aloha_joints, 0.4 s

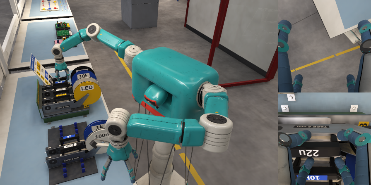R joints 82 99 -123 64 -51 61 30, 310 -742 1022, 1 1 -100, -41 91 1, 60, tips 0 -38 123, 36 0 123, 0 36 123, -36 0 123. L joints 97 56 -81 89 -74 90 -38, 501 221 1171, 0 0 -100, 0 -100 0, 126, tips 0 73 123, 73 0 123, 0 -73 123, -73 0 123. Torso joints 557. Base. Camera 785 644 1848, -54 -62 -57, -77 64 2
[1.687, 0.977, -1.416, 1.545, -1.298, 1.564, -0.666, 1.00, 0.000, 0.073, 0.123, 0.073, 0.000, 0.123, 0.000, -0.073, 0.123, -0.073, 0.000, 0.123, 1.428, 1.736, -2.150, 1.111, -0.887, 1.072, 0.529, 0.47, 0.000, -0.038, 0.123, 0.036, 0.000, 0.123, 0.000, 0.036, 0.123, -0.036, 0.000, 0.123, 0.557, 0.000, 0.000, 0.000]

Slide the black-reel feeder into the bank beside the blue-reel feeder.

[1.687, 0.978, -1.416, 1.546, -1.298, 1.564, -0.666, 1.00, 0.000, 0.073, 0.123, 0.073, 0.000, 0.123, 0.000, -0.073, 0.123, -0.073, 0.000, 0.123, 1.583, 1.840, -2.069, 1.149, -1.052, 1.266, 0.597, 0.48, 0.000, -0.037, 0.123, 0.037, 0.000, 0.123, 0.000, 0.037, 0.123, -0.038, 0.000, 0.123, 0.557, 0.000, 0.000, 0.000]
